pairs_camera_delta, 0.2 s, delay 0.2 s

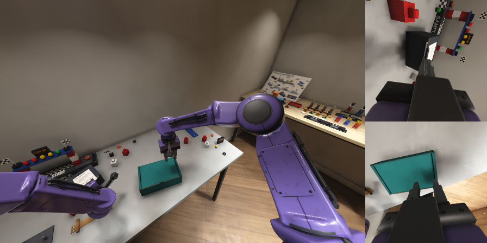R -63 187 637, 0 81 58, 94 -20 26, 36. L -449 306 586, -74 4 67, -35 -88 -33, 0. Base. Camera 682, 0 -81 -58

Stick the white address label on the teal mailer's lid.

R: position x=-1 y=+0 z=+1 | L: position x=+10 y=-28 z=-28 rotation rx=-0.6 ry=+0.6 rz=-0.5 grip=-1 | base forward=+0 left=+0 turn_left=+0.0
